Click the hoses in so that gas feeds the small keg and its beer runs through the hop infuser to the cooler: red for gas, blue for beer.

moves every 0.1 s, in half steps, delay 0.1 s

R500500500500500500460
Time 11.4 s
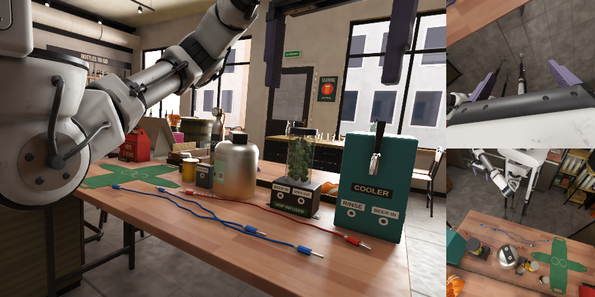C508 R525491315499600500571501430110e484472386

R496504512502496499460
R490512530504492499460
R482524554506484500500
R473534575509476501500e422504537
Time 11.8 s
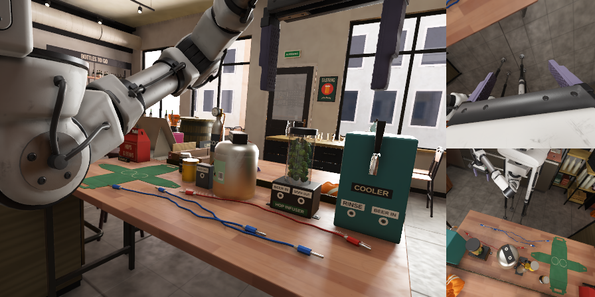C508 R523494320500600503575502434098e480474389

R469542591511472500460e397498538
R466544599513470499460e394508537
R466546601513468499470e391508529
R464546602513468499500e388504520
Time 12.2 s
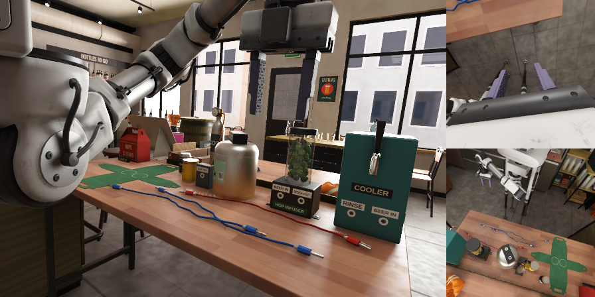C508 R517503340499599510587506451041e459475397

R464544602513468499500e394510515
R464544602513468499500e396504504
R466546601513468499500e400498496
R464544602513470499500e408506495
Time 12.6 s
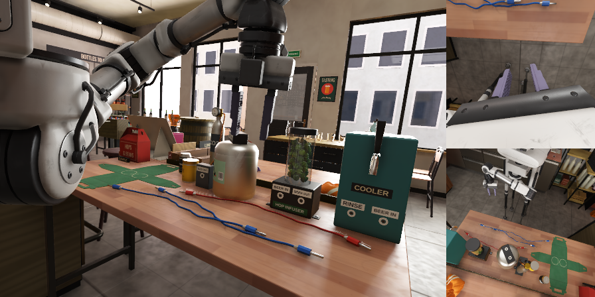C508 R510512361496598518596509473039e438476398

R464544602513470499500
R465546604513468499500
R464544602513468499500e432504486
R464544602514468499500e433488477
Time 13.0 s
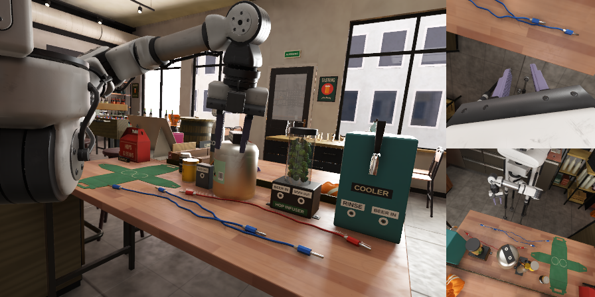C508 R503521381492597525599510495039e423479397

R464542602514470499500e444494479
R466544601513470499500e457510489
R467544603513468499500
R467544603513468499500
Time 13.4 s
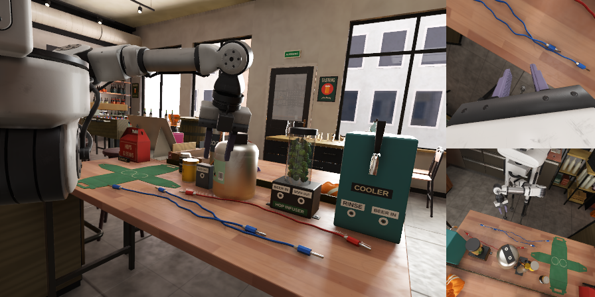C508 R497529399487594530599509515039e415479394

R464544602514468499500
R466544601514470497500
R467544603512470498500
R467544603513470499500
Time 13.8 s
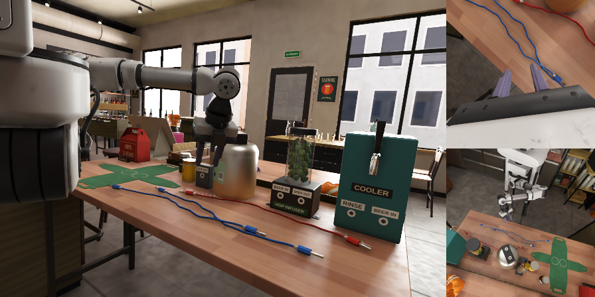C508 R489540423480592535592505539039e409484394

R467544603513468499500
R466544601514468499500
R468544600514468497500
R468544600514470497500e513536516
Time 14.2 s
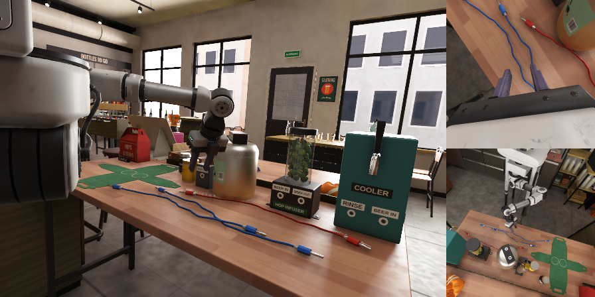C508 R483548441473589537583501556039e410487395

R469544602512470498500
R469544602513470499500
R470542595513470499500
R474538587513472499500
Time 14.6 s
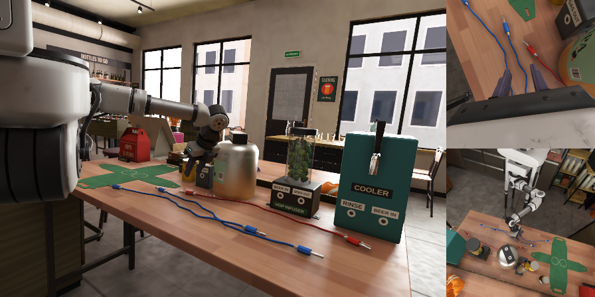C508 R475558463464585538567495574039e414495400

R479532573510478498500
R485524555508484499500
R492514533506490498500
R499506515
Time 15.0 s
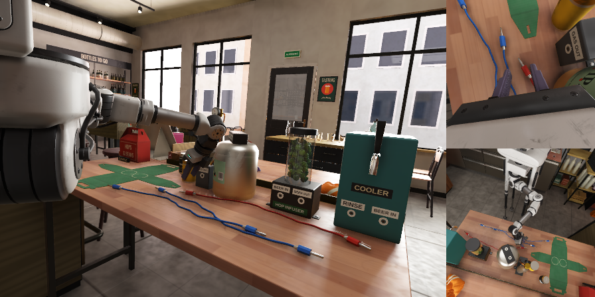C508 R471563475460584538557490582039e419500402

hold
hold
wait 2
R500502500500500500494
R501518502
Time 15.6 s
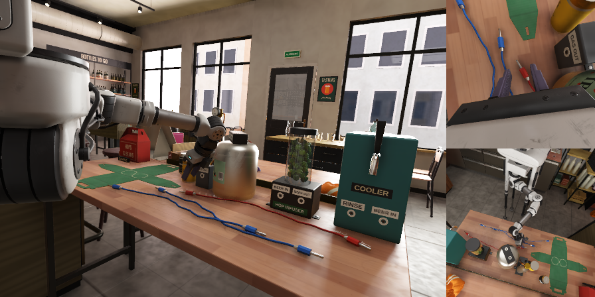C508 R471563475460584538557490582039e419500402

R502538506
R503552507498500501500
R502556506
R501550504
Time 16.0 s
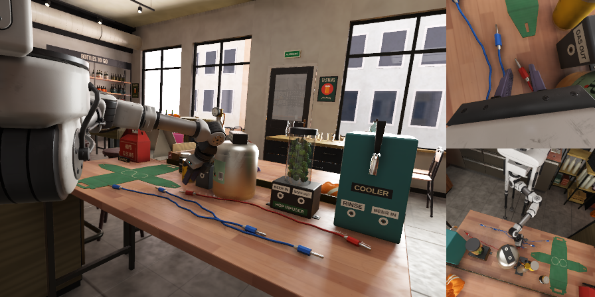C508 R472571476460584537557491582033e421505403

R501542504
R501532504
R501522504
R501512502
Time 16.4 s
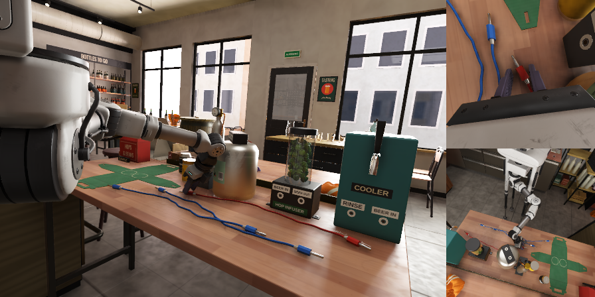C508 R472579477460584537557491582033e422508404

hold
hold
R499500498500500500466
hold
R500500500
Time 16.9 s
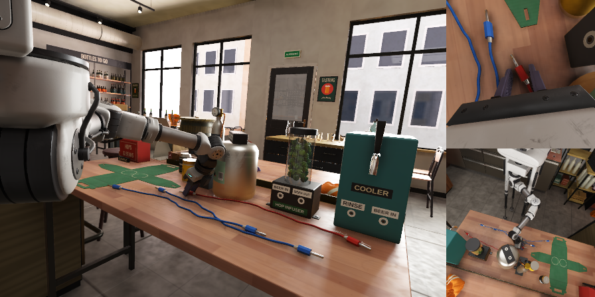C508 R472580477460584538557491582033e422509404

hold
hold
hold
hold
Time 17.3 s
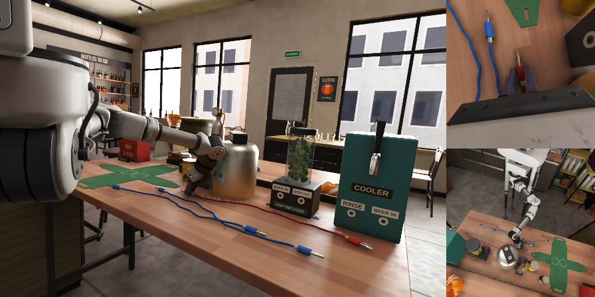C508 R472580477460584538557491582015e422508404

hold
R495492491500504500500e486500497
R487484484501508502500
R484478481500518504500
R487478484498528507500
R489480487498536507500
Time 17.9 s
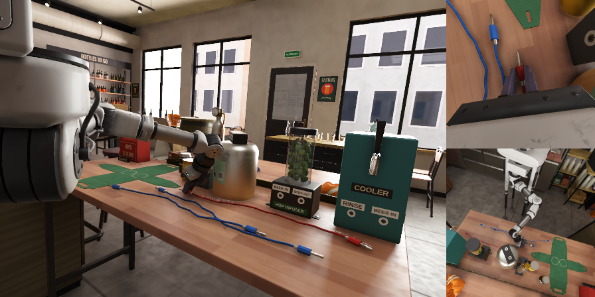C508 R470577475461583540562491578015e418507403

R487480488498538507500
R486480486499540509500
R487478488499540509500
R487478494499540509500
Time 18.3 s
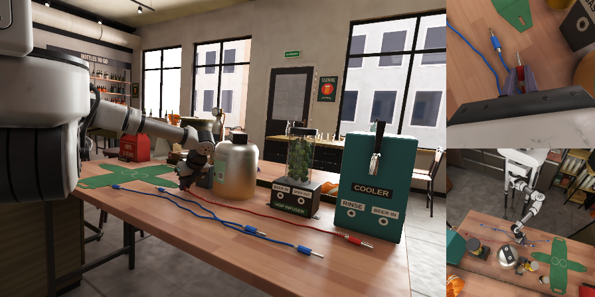C508 R467573472468582548580496560015e409501399

R487476501497538508500
R492482512497538508500
R497486520499538509500
R504492526499540509500
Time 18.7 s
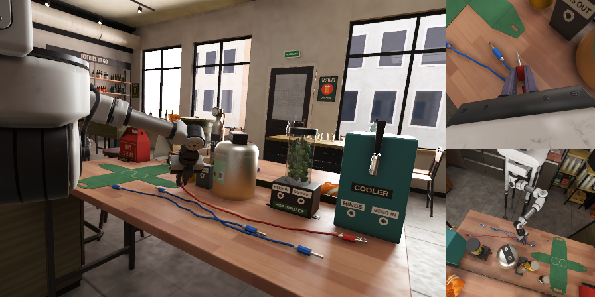C508 R465569473479581555595502532015e401496394

R505496528499540509500
R507498529498540507500
R507500529500540506500
R509502529498538507500
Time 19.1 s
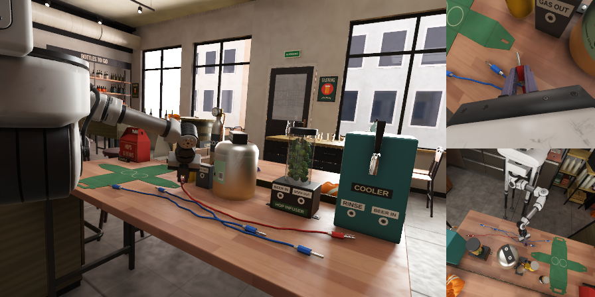C508 R466568478489581558599508508015e400495393

R508502527499538509500
R509502529499540509500e496512500
R508502527499540509500
R508502527498540507500
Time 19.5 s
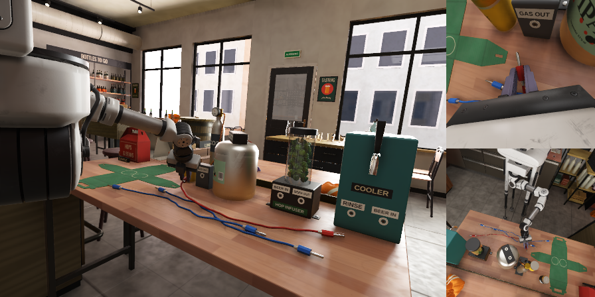C508 R468568484502581559596514477015e399497392

R510502526498538507500
R509502524500536506500
R512502521500532506500
R508502516500526506500
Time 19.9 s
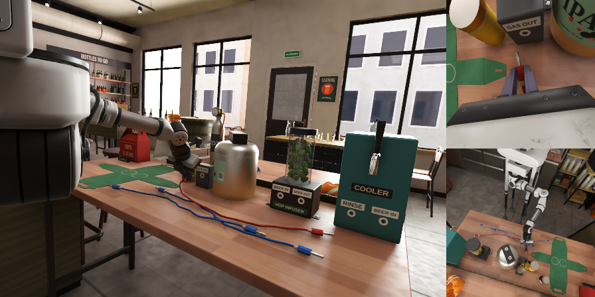C508 R470569489513582556587518453015e399499393

R509502512500520504500
hold
hold
hold
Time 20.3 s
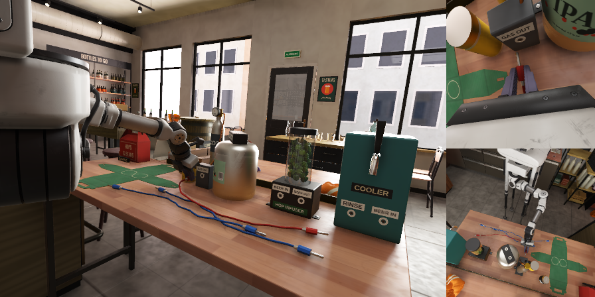C508 R472569491518582554580520444015e400500394

hold
R511498502
R523498504498502501500
R527498509
R522498513
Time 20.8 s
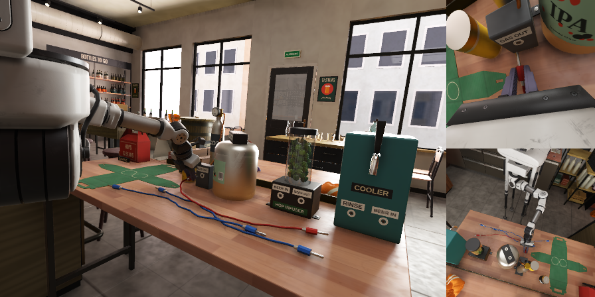C508 R474569491518583554580520443015e402500395

R517498517
R514498518
R514500518502500499500
R514500518
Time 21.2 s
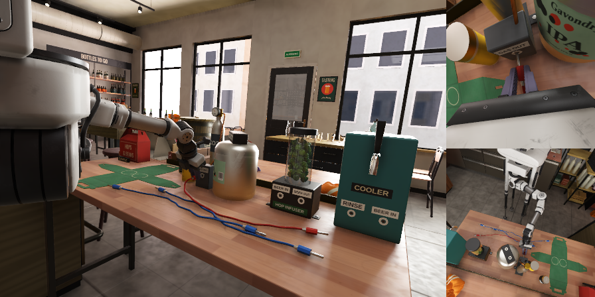C508 R478569495518583553580519443015e407502398

R516500519504500499500
R519498521
R519498522506502498500
R521498522505504496500
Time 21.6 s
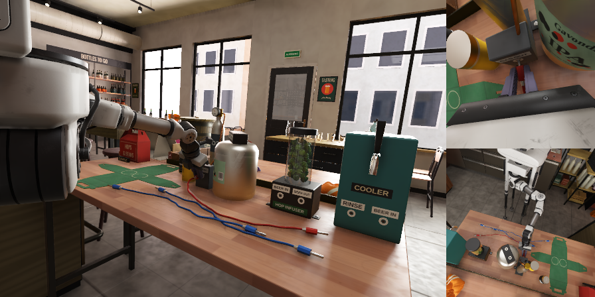C508 R480569497517583553580520444015e410502399

R525498527507504495500
R527498530
R526498529509502495500
R524498523
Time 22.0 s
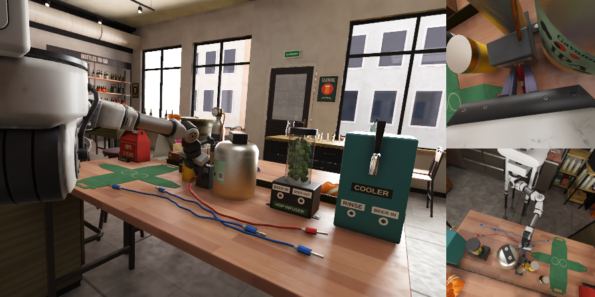C508 R481569500517583553580520443015e412503400

hold
R521498520510504492500
hold
hold
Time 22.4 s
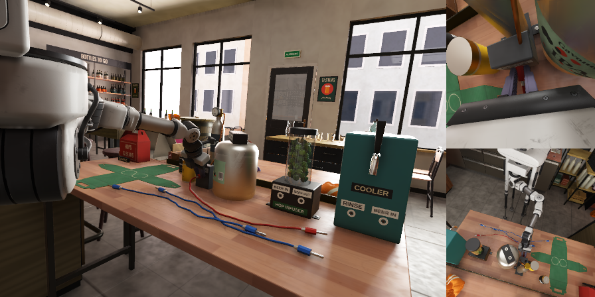C508 R481569500517583553580520443015e413504400

R510500509504502499500
R497502499500500500500
R497502497498500501500
R497502497
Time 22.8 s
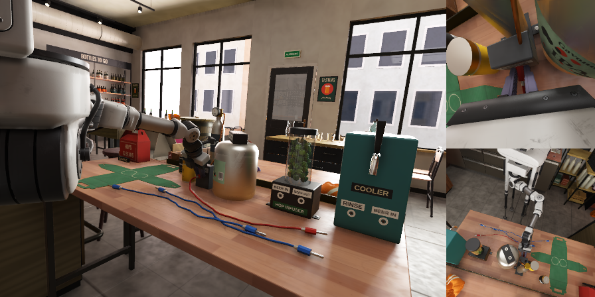C508 R481569500517583553580520443015e412503400

hold
hold
R500500500500500500500
hold
hold
hold
R500500500
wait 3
R500500500500500500525
hold
hold
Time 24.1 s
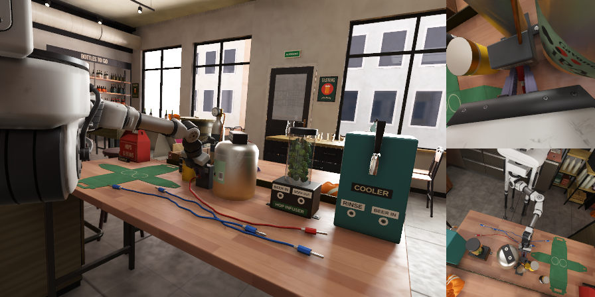C508 R481569500517583553580520443015e412503400

hold
hold
R500500500
R497498497
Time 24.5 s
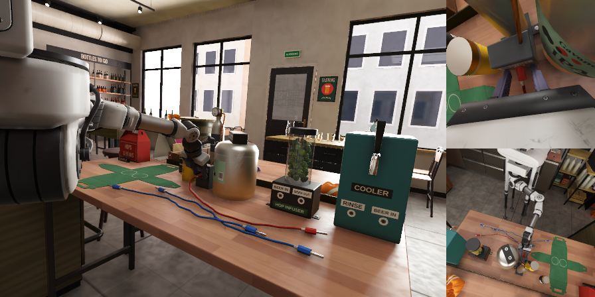C508 R481569500517583553580520443040e412503400

R486492482
R478482466498498501500
R468472450490490497500
R467466442484480493500
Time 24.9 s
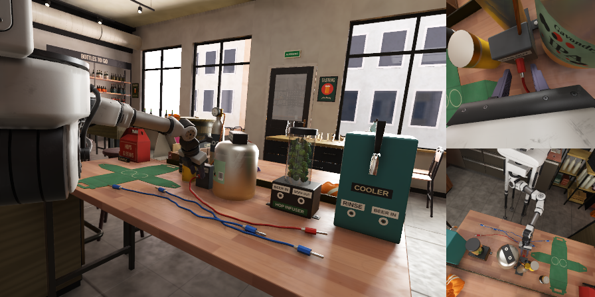C508 R478566494517584551581518444040e407499397

R466464436479474491500
R473464431477470490500
R489468427476470488500
R510476425476470488500
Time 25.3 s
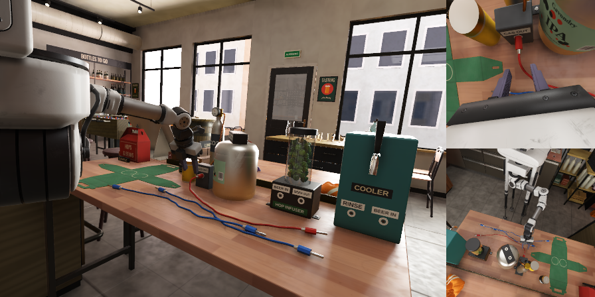C508 R472559482513589543590507458040e401493393

R535486431476470488500
R553498437476468488500
R567504446476468488500
R569506452476470488500
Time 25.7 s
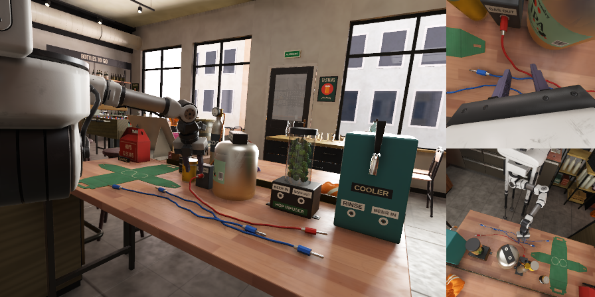C508 R481557467513594530598493481040e403488392

R572506455476470488500
R572508455476470488500
R572508455476470488500
R571508455476470488500
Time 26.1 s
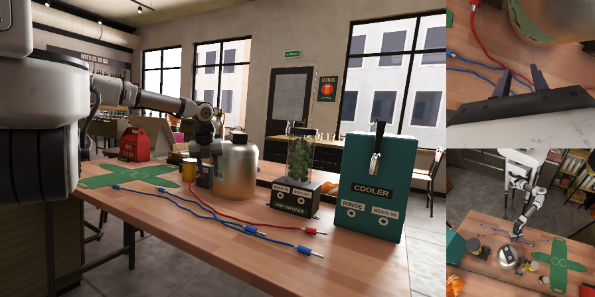C508 R495558458516597517599483504040e411489397

R571508455476470488500
R572508455476470488500
R572508455477470490500
R571508455479470489500
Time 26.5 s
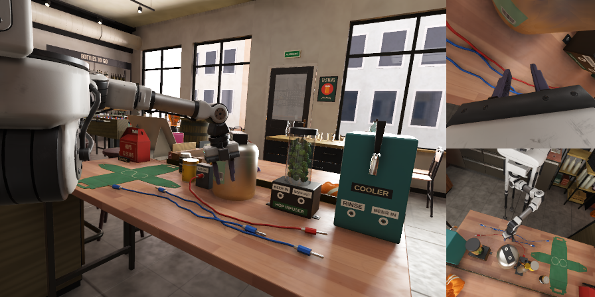C508 R510560449520598505594479528040e419492400

R571508455478470487500
R571508455478470487500
R572506455476470488500
R572506455476470488500
